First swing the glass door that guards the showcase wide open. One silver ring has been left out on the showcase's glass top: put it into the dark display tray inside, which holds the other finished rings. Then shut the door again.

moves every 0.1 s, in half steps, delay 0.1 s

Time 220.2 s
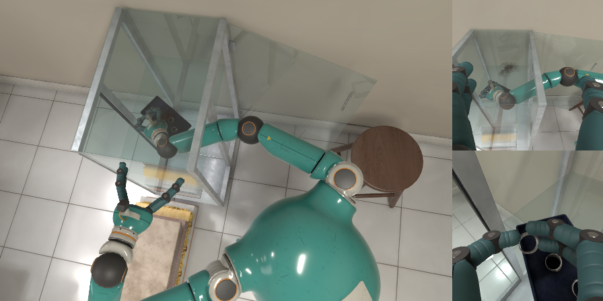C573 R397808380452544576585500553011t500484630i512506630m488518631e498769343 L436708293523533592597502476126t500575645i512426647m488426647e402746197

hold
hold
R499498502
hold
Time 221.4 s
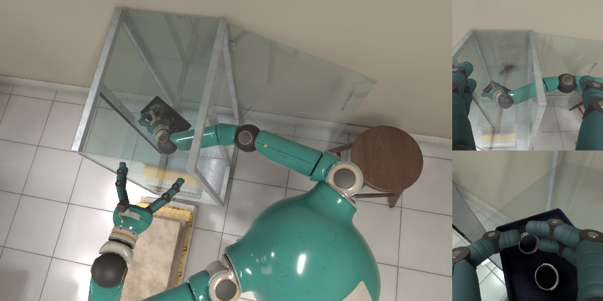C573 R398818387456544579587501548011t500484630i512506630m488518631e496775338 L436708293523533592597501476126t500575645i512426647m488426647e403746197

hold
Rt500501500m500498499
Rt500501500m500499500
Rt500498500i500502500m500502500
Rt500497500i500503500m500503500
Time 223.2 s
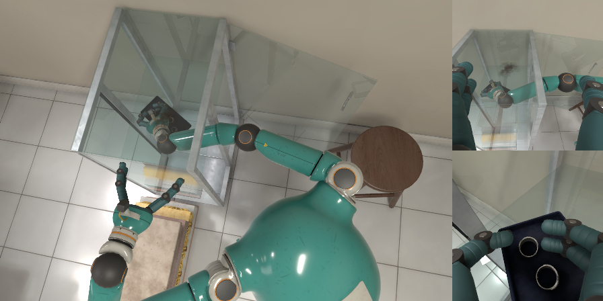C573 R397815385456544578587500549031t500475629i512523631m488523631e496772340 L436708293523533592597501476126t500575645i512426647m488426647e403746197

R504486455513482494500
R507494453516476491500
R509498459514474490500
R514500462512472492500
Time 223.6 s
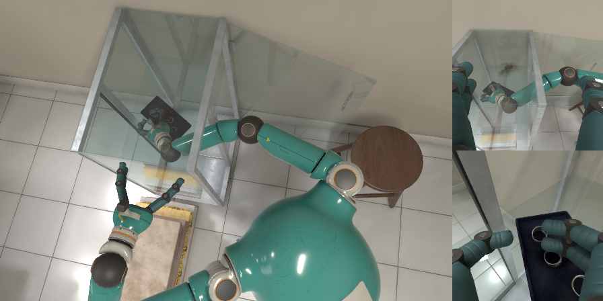C573 R398812375446539575578490561031t500475629i512523631m488523631e500767346 L436708293523533592597501476126t500575645i512426647m488426647e403746197

R518498464507472492500
R524500464503472491500
R530500464497470490500
R541498464491472490500
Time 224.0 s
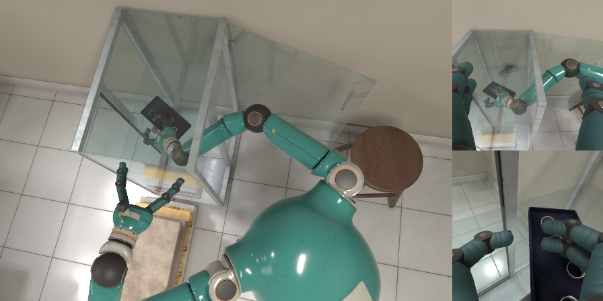C573 R401812368435539566565482574031t500475629i512523631m488523631e505763352 L436708293523533592597501476126t500575645i512426647m488426647e403746197

R550496463485476488500
R554496463481478487500e551462540
R558496464479480488500e553460536
R563496463478484485500
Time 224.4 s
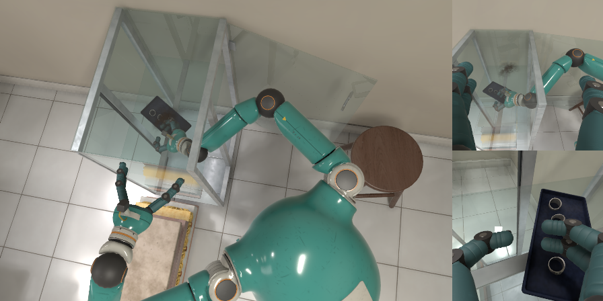C573 R413811358428551546546487588031t500475629i512523631m488523631e518753364 L436708293523533592597501476126t500575645i512426647m488426647e403746197

R567498463476486485500
R570496462476486485500
R571498462477486483500
R573498463477486481500e549464516
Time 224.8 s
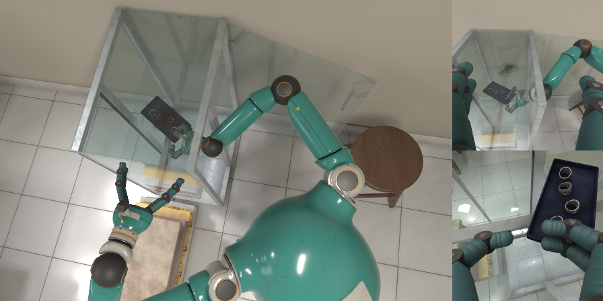C573 R428811349430566528535498594031t500475629i512523631m488523631e530747370 L437708293523533592597501476126t500575645i512426647m488426647e403746197

R576498462480486480500
R578498463480488478500
R578500463482488479500
R580498463484486479500
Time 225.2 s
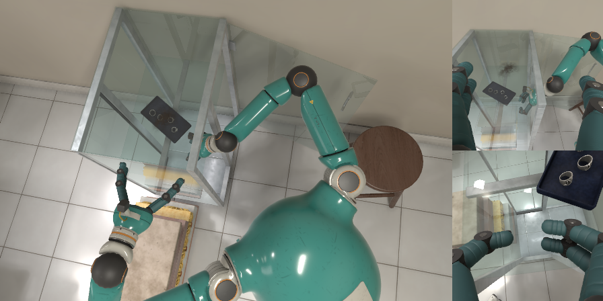C573 R442811341437577512528507596031t500475629i512523631m488523631e538742372 L437708293523533592597501476126t500575645i512426647m488426647e403746196

R581498466485484477500e545474504
R579500470488484474500
R579500472491484473500
R573498480493486474500
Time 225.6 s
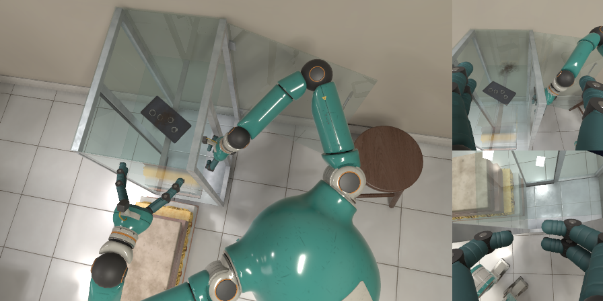C573 R460812333450587497519514597031t500475629i512523631m488523631e549737374 L436708293523533592597501476126t500575645i512426647m488426647e403746197

R562498495496488475500
R542498503500490483500
R519498501
R504500500500500496500
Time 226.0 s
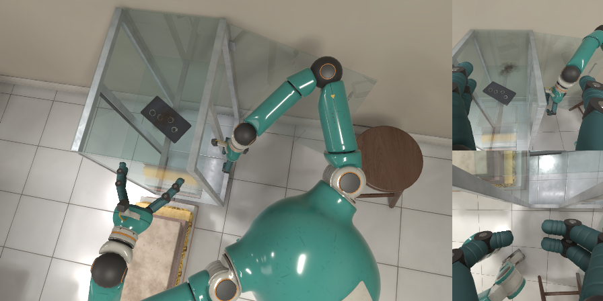C573 R474811331466593490512514598031t500475629i512523631m488523631e555735374 L436708293523533592597502476126t500575645i512426647m488426647e403746197

hold
R497500501500500500500
R499500502
Re499494497
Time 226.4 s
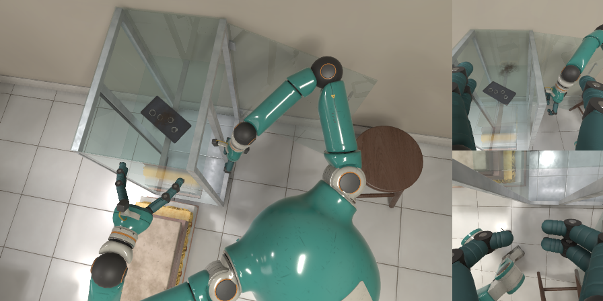C573 R474811331467594490512514598031t500475629i512523631m488523631e554735374 L436708293523533592597501476126t500575645i512426647m488426647e403746197

R500502500 L500502500
Re497490497 Le506492485
Re496490499 L497502501e507488481
Le508486477
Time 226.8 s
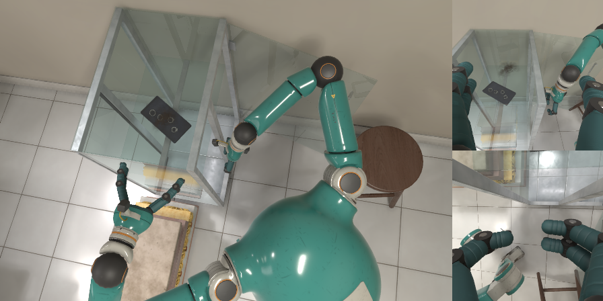C573 R474811331467594490512514598031t500475629i512523631m488523631e554734374 L437708293523533592597501476126t500575645i512426647m488426647e403745195

Re495486496 Le511484476
Re493484495 Le512480474
Re493482495 Le512476473
R500502500e493482495 Le514474469
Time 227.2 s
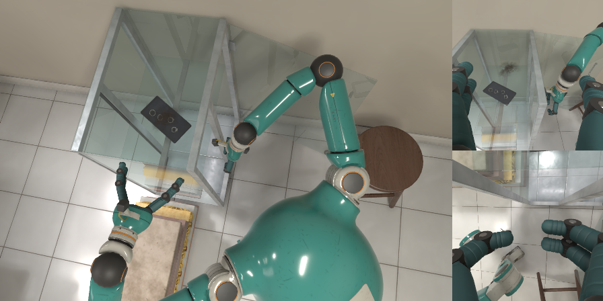C573 R474811331467594490512514598031t500475629i512523631m488523631e553731373 L436708294523533592597501476126t500575645i512426647m488426647e405742190

Re493482495 L499504502e516474469
R498502499e491480495 Le516472469
Re491480495 Le515470471
Re493478495 Le515468471
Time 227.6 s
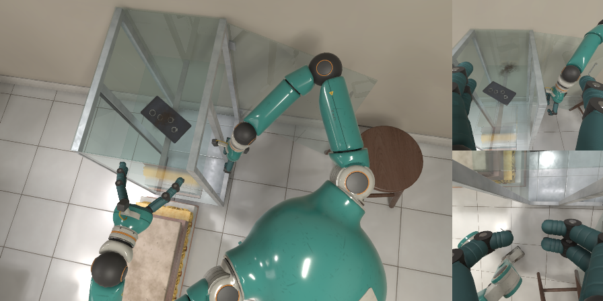C573 R474812331467594490512514598031t500475629i512523631m488523631e552727372 L436708294523533592597501476126t500575645i512426647m488426647e408736184

Re491480495 Le515466471
R500500500e491480495 Le516466474
Re493482495 Le513470477
Re493484495 Le511470481
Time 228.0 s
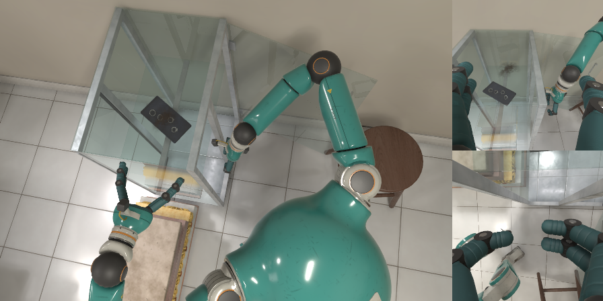C573 R474811331467594490512514598031t500475629i512523631m488523631e550722371 L436708293523533592597501475126t500575645i512426647m488426647e412729178

R500500500e493482495 Le511468481
Re491482495 Le511466481
Re491482495 Le511464481
Re491484495 Le511462483
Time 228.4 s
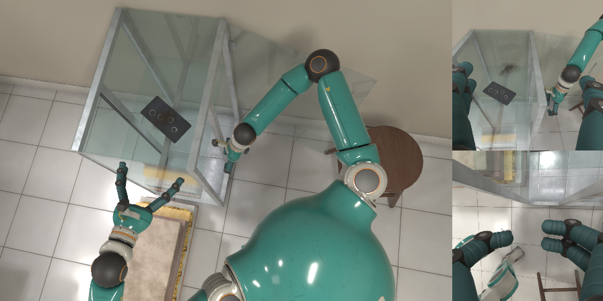C573 R474811331467594490512514598031t500475629i512523631m488523631e547717370 L436708293523533592597501475126t500575645i512426647m488426647e415720172

Re491484495 Le511462483
Re491484495 Le510462485
Re492484493 Le509460486
Re492482493 Le509458486
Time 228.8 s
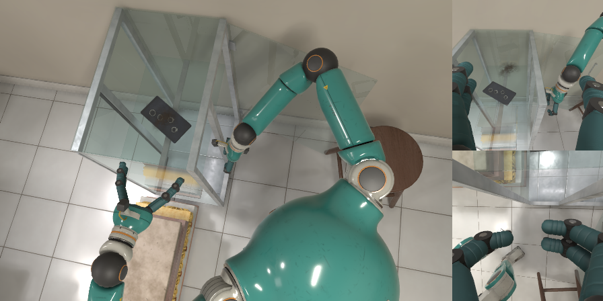C573 R474812331467594491511514598031t500475629i512523631m488523631e546715369 L437708293523533592597501475126t500575645i512426647m488426647e417714169

R500500500e492484493 Le509460488
Re495486492 L500500500e507464492
Re495488492 Le505468493
R500498500e496488492 L499498502e504470495
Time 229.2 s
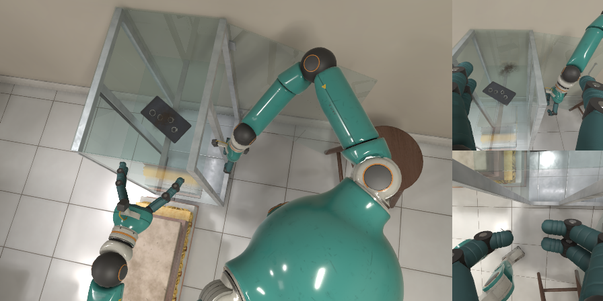C573 R474812331467594491511514598031t500475629i512523631m488523631e544710366 L437708293523533592597501475126t500575645i512426647m488426647e419704166

Re496490494 Le503472497
R500498500e498490495 Le503476497
Re498490493 L501498498e503478497
Le501484496
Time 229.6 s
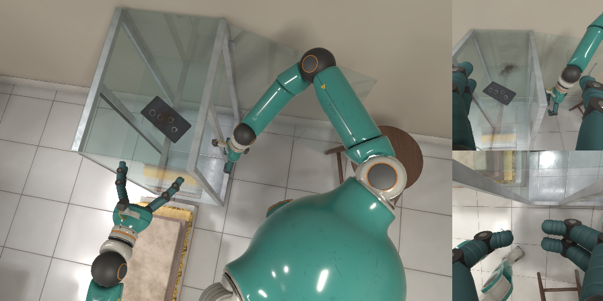C573 R474811331467594491511514598031t500475629i512523631m488523631e543709365 L437708293523533592597501475126t500575645i512426647m488426647e419698166

hold
R500498500e501496498 L500498500e501490498
Re501494498
hold
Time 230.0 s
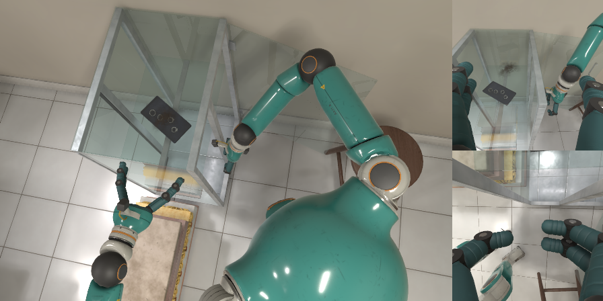C573 R474812331468594490511514598031t500475629i512523631m488523631e543708364 L437708293523533592597501475126t500575645i512426647m488426647e420697165

R500502500498500499500
hold
hold
hold
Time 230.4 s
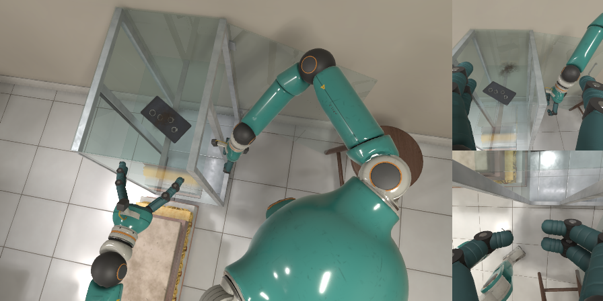C573 R474811331468594490511515598031t500475629i512523631m488523631e543708364 L437708293523533592597501475126t500575645i512426647m488426647e420696165

Rt500499502i500502502m500502502
Rt500490509i500512510m500513510
Rt500472517i500531517m500531517 L500500500
Rt500459515i500539514m500540514
Rt500461508i500535507m500535507
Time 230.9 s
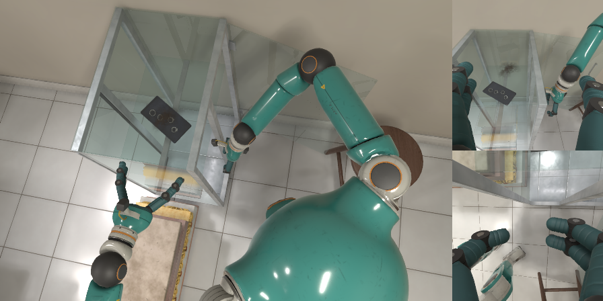C573 R474811331468594490511515598066t500459643i512542644m488542645e543708364 L437708293523533592597501475126t500575645i512426647m488426647e420696165

hold
Rt500488498i500513498m500512498
hold
Ri500504499m500504499
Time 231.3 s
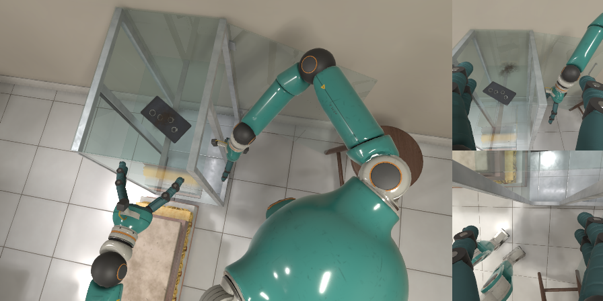C573 R474811331468594490511515598126t500426646i512571647m488571647e543708364 L437708293523533592597501475126t500575645i512426647m488426647e420696165

R517492500499496502500t500508500i500492500m500492500
R547478500496488505500t500512500i500487500m500488500
R572472501493482508500
R590472499492478510500t500509499i500489499m500490499e587468524
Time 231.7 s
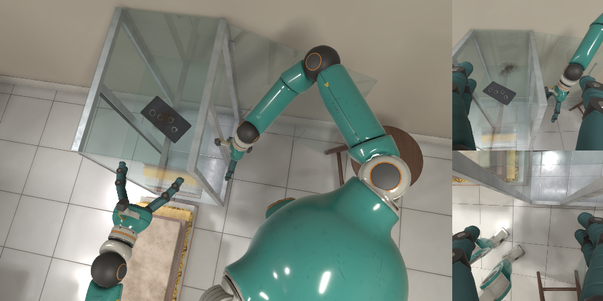C573 R481808331466593486505517598111t500435646i512563647m488563647e552704367 L437708293523533592597501475126t500575645i512426647m488426647e420696165

R597478497494478511500t500507500i500489500m500489500e593470519
R598484496496482511500t500506500i500488500m500489500e598482513
R598492494496484511500t500506500i500487500m500488500
R600500494496486511500t500507500i500488500m500488500
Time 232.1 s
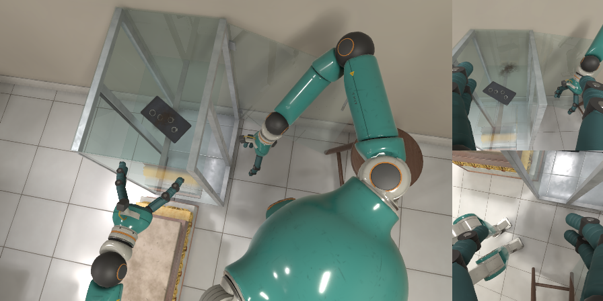C573 R502804330461589477489520597091t500443646i512551647m488552647e574700371 L437708293523533592597501475126t500575645i512426647m488426647e420696165

R600508494496488511500t500507499i500488500m500488500
R598510494497490514500t500508499i500488500m500488500
R598514494500494513500t500509500i500488500m500488500
R598518496501496513500t500509500i500488500m500488500
